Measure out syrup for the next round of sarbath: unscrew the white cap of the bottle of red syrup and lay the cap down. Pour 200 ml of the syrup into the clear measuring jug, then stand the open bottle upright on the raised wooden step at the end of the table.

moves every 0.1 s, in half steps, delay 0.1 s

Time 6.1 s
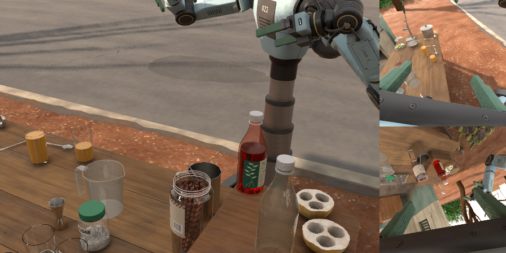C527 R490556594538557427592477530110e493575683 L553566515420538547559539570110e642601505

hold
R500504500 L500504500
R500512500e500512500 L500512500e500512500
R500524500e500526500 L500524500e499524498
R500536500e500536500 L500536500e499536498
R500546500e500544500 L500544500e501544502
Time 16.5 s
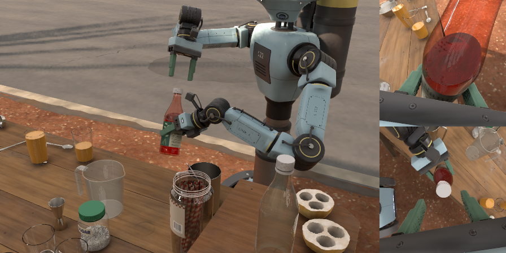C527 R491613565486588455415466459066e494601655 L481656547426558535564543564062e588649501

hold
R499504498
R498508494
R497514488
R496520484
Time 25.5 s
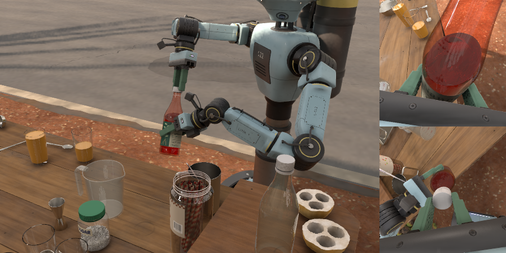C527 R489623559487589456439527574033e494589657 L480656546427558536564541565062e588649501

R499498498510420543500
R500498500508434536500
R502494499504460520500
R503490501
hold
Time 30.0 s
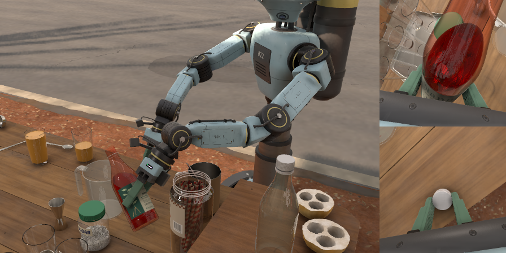C527 R461690544466586461440512579033e509624631 L458660453444573460517557580062e559626504

hold
hold
hold
R504512505
R504506505502500495519
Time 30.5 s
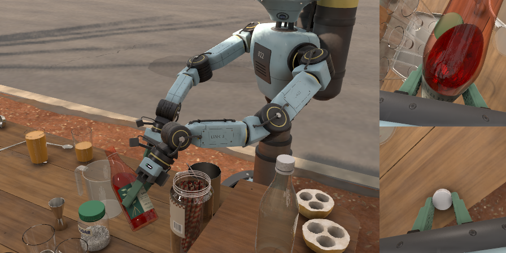C527 R461690544466586461440512579033e509624631 L458660453444573460517557580062e558625504

hold
R504504505
hold
hold
R498496505
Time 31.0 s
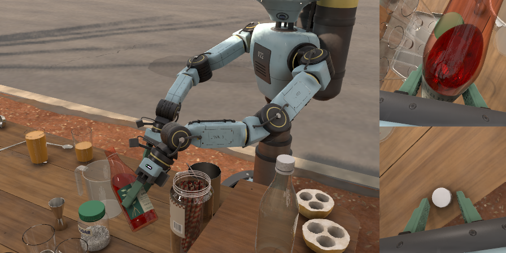C527 R462691544468587461440513579051e509624631 L458660453444573460517557580062e558625504

R498490507
R500476506
R501466508498500501503 L501496502
R502460516494498500503
R499460526487496501504
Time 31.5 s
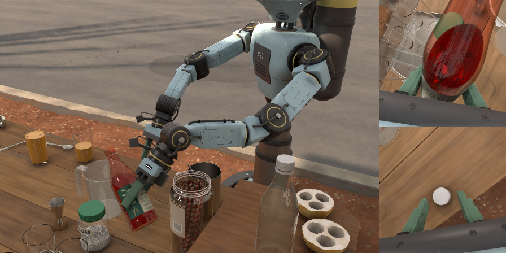C527 R462685545468586461440514579055e506622634 L458660453444573460517557580062e558625504

R501464530480494499500
R504468526476494499506
R505474513471494498500
R504474494470494499507
R504474477468496500500
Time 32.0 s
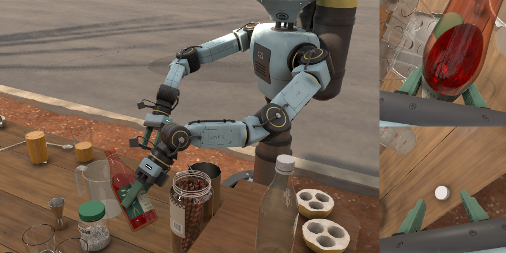C527 R462677551471576442436530571071e497622653 L458660453444573460517557580062e558625504

R506476466468496500507
R507474457468496502500
R507476452468498502505
R507478448472500500500
R504486451479500502500
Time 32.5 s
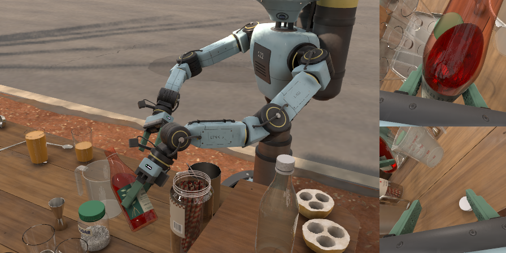C527 R464670540473556422434549558084e499627655 L458661453444573460517557580062e558625504

R504488460486500501500
R502494473492500501500
hold
R501500497498500501500
hold
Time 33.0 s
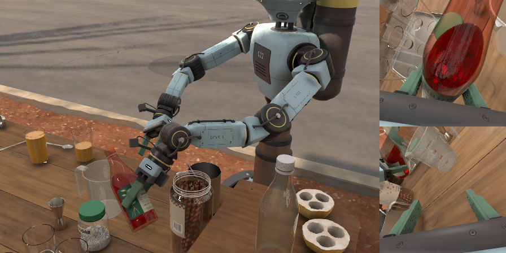C527 R465668532472548417434553553084e502629648 L458661453444573460517557580062e558625504

hold
L502494499497500499500
L502492499494500496500
L501490502488500492500
L501488504484500487500
